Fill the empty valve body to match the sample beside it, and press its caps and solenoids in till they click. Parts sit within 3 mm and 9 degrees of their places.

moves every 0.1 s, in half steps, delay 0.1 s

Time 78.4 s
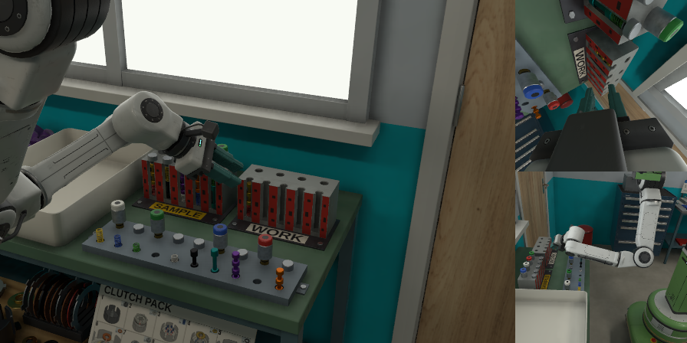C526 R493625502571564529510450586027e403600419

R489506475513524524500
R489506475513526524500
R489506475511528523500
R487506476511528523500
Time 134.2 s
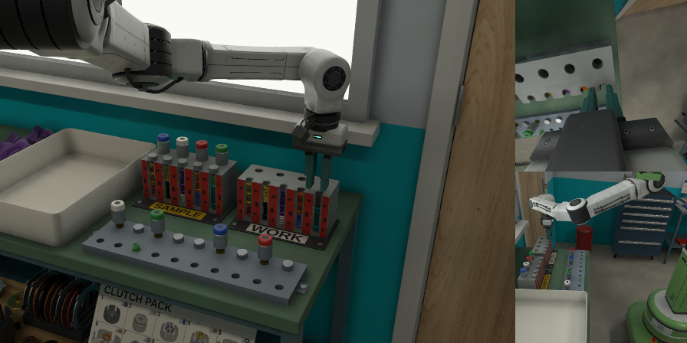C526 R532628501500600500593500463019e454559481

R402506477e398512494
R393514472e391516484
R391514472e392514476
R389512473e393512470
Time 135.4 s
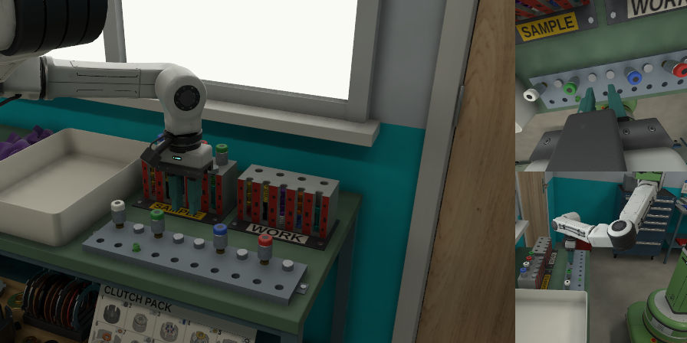C526 R466635485500600500593500463026e392561460

R402524475
R418544479
R444554485
R471548494
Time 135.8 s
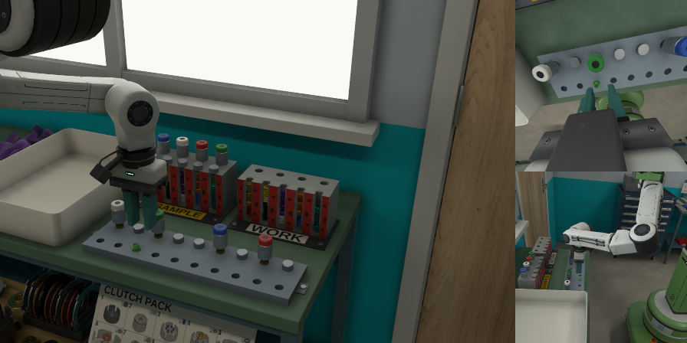C526 R447642480500600500593500463026e377559445

R492534497
R500520500
R500510500
hold
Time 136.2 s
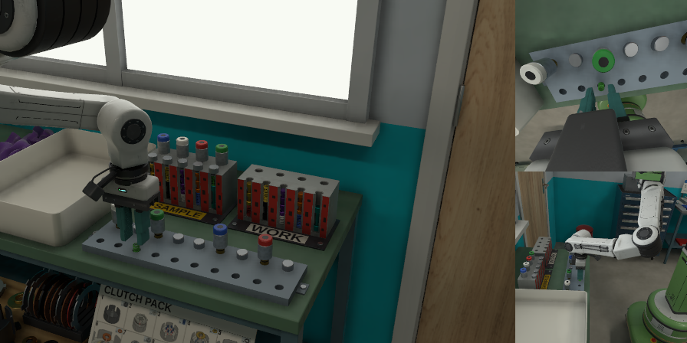C526 R445648480500600500593500463026e376562442

hold
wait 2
R502506502
R502514502
R502520500
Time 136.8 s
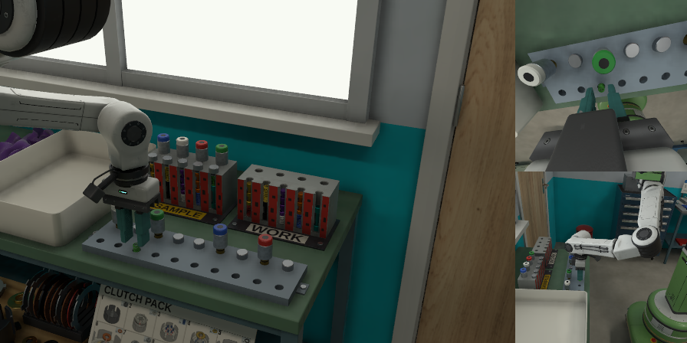C526 R445650480500600500593500463026e377562442

R500522498
hold
R500506500
hold
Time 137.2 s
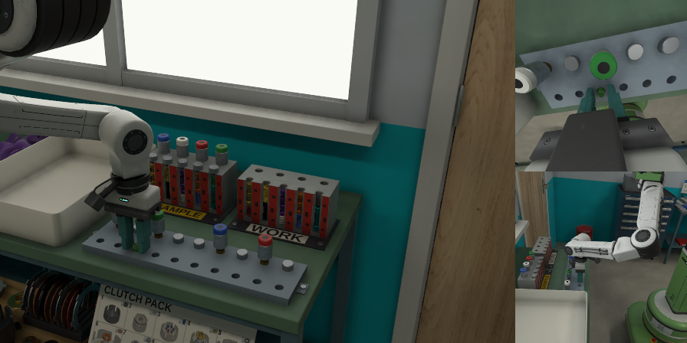C526 R445653480500600500593500463026e378565442

R500500500500502500483
hold
R500498500500500500500
hold
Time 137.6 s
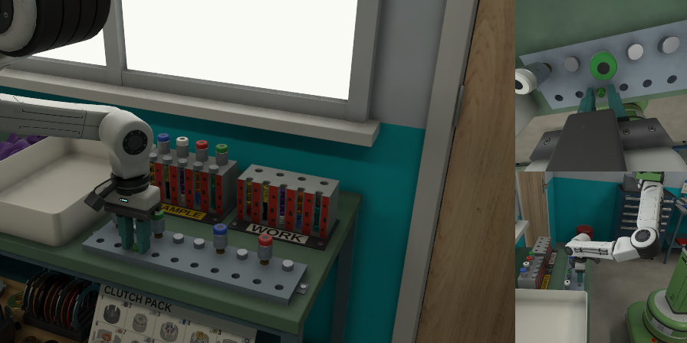C526 R445653480500600500593500462026e378565442

hold
hold
hold
hold
R500488500
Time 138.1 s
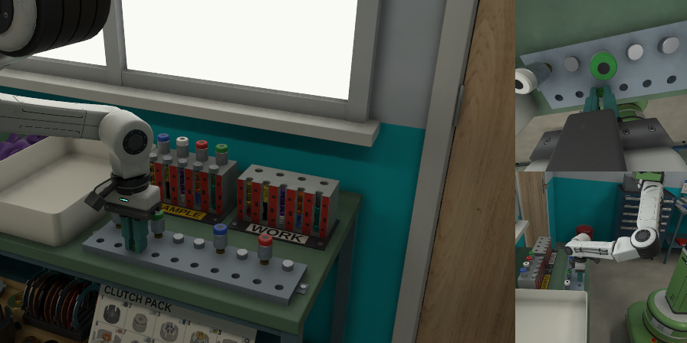C526 R445653480500600500593500463012e378565442

R502466500500500500507
R506440501e489468512
R515416504e491458521
R533408508e505462536
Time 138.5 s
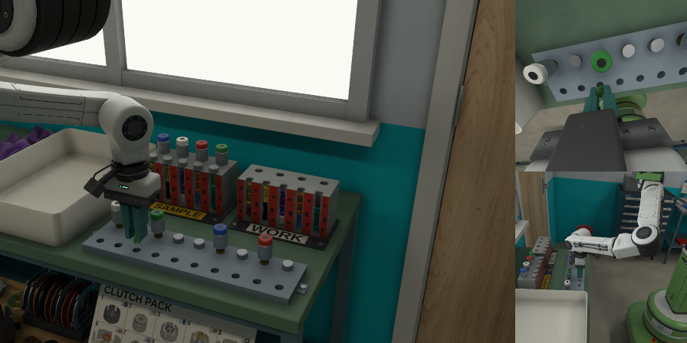C526 R446644480500600500593500463012e377561443

R558416512e523474551
R579436520e547488566
R596458523e566502574
R604476526e581510574
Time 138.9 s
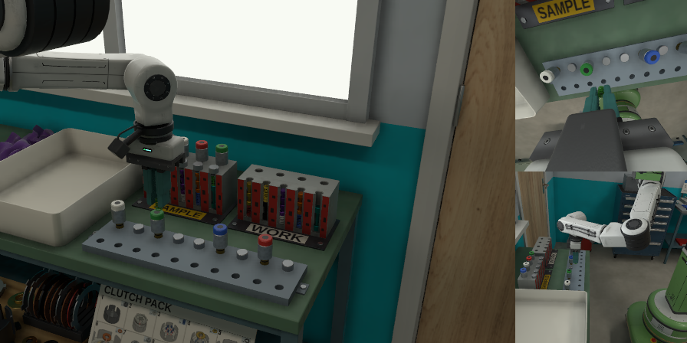C526 R459629483500600500593500463012e381555453

R606488526e588512569
R606492526e593510562
R606494526e596510556
R608494526e598506551
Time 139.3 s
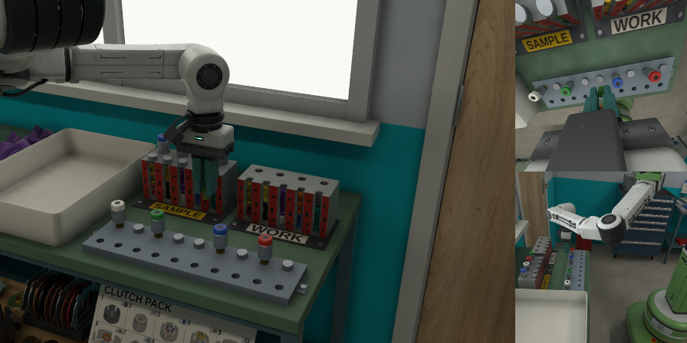C526 R481626489499600499593500463012e399557468

R609494528e599502545
R607492528e600498539
R606492526e601494533
R606492526e604492526
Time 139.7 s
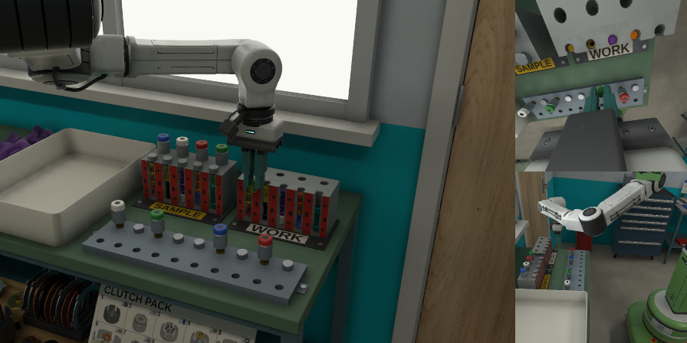C526 R504625494499600499593500463012e421558478

R606492526e606490520
R602494527e603488514
R596496525
R575504520
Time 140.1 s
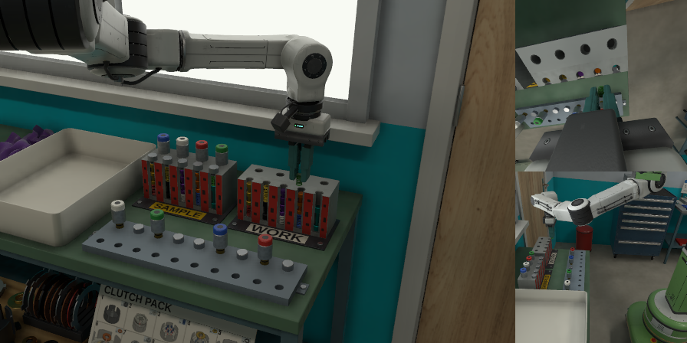C526 R526623500499600499593500463012e444556482

R544518512
R517524506
R502518502
R500508500
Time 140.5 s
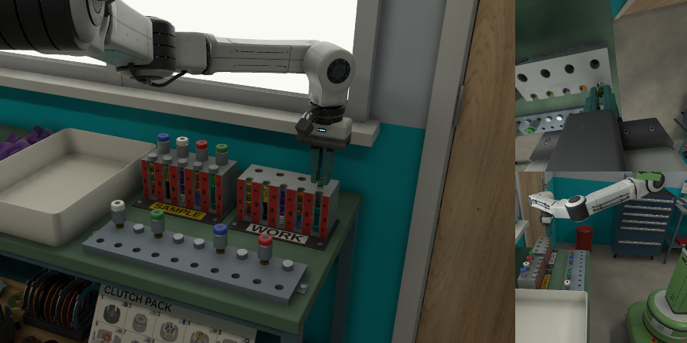C526 R535627502500600500593500463012e455556482

R498502500
hold
R498500500
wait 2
R500502500
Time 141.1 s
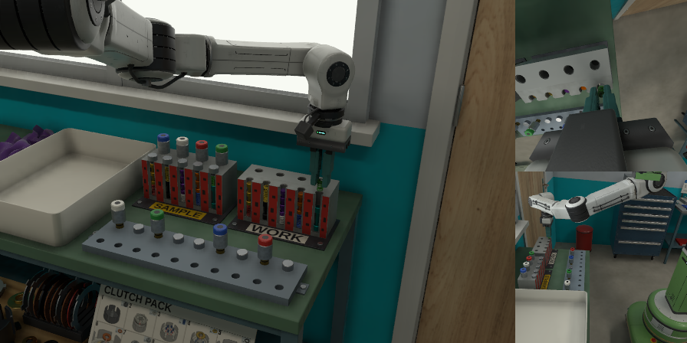C526 R535628502500600500593500463012e455557481

R498506500
R498514500
R500520500
R500518498
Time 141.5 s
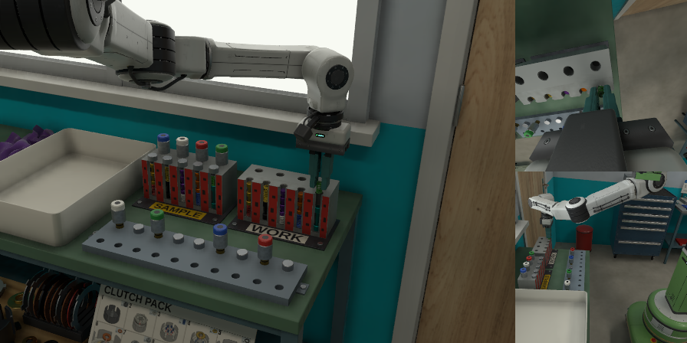C526 R534630502500600500593500463012e455558481

R500512498
hold
hold
hold
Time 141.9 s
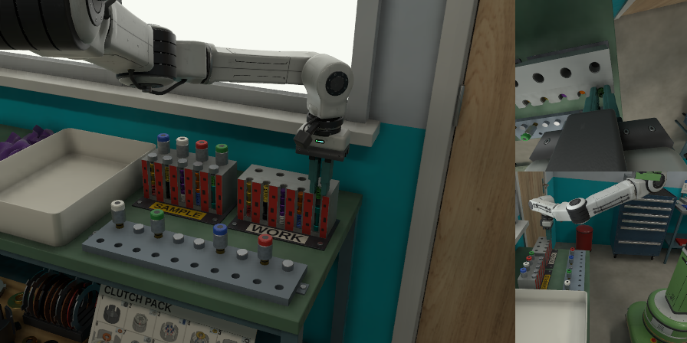C526 R534632502500600500593500463012e456559480

R500498500500500500510
R500498500500500500506
hold
hold
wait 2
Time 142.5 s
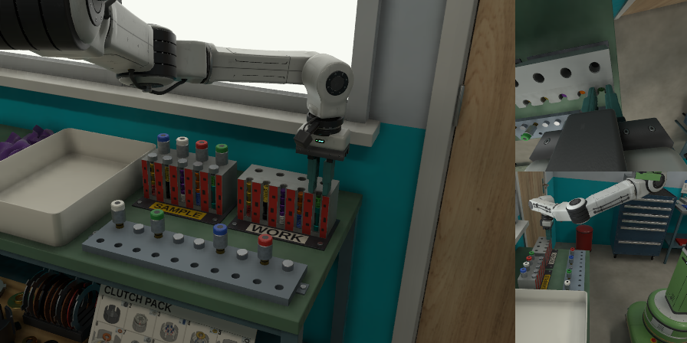C526 R534632502500600500593500463018e456559480

R498488500
R496466501
R478450499500500500511e469474512
R445448495e437476513
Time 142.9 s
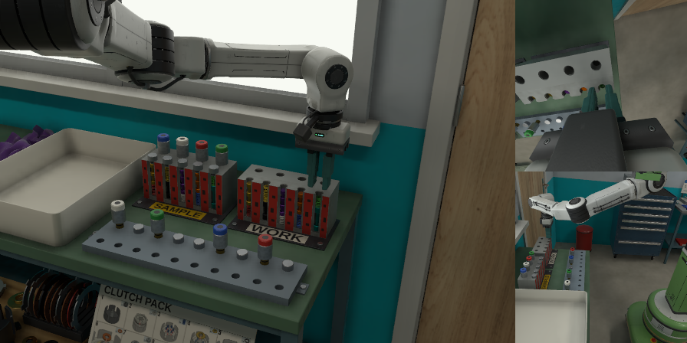C526 R534627502500600500593500463018e455558481

R415460495500500500500e410486506
R396482494e395500496
R390496493e391504486
R388502493e392506478
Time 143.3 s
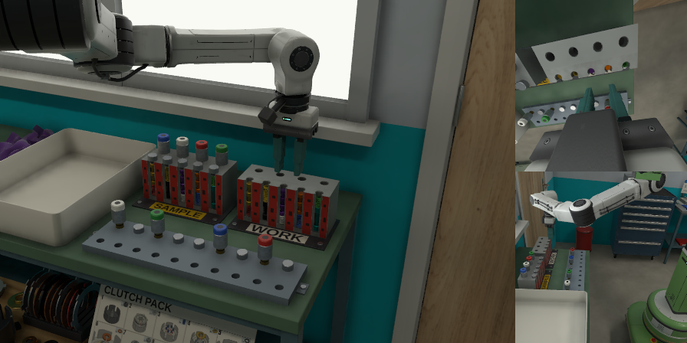C526 R515621501500600500593500463029e438555482

R388502493e396500474
R388502493
R386502493
R386502493
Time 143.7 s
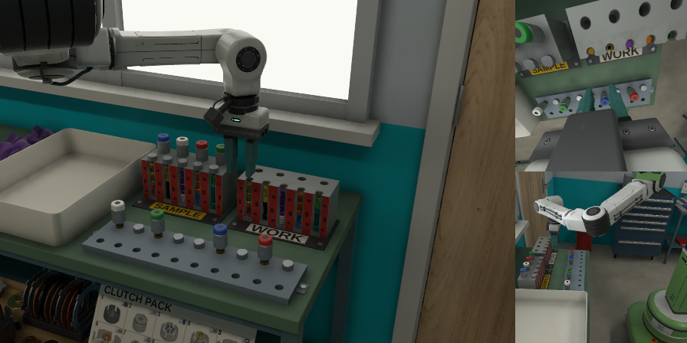C526 R492621500500600500593500463029e416555477

R388502495e407492452
R388502495e410488448
R388504495e415492441
R390512493e421494436
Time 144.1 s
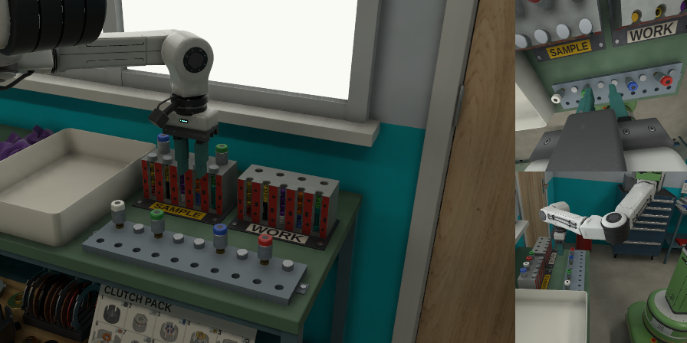C526 R468622498500600500593500463029e395554466

R398530494e433500436
R408554494e450512440
R429574495e469524452
R455586496e490534467
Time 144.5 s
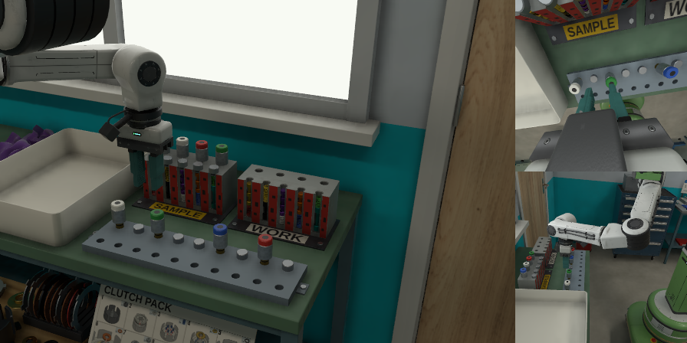C526 R447630497500600500593500463029e381555453

R478580499
R492560499
R496538501
R500522500
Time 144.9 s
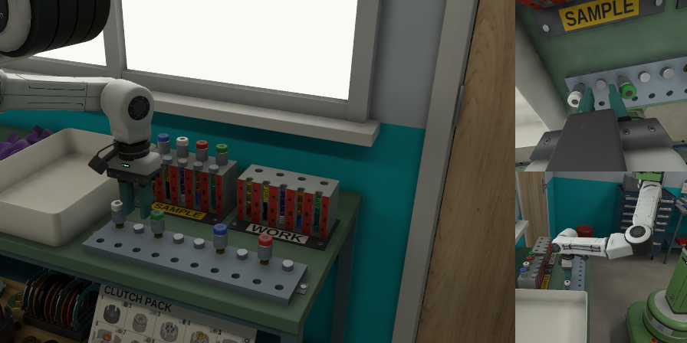C526 R443645497500600500593500463029e381562448

R500510500
hold
hold
hold
R502508500
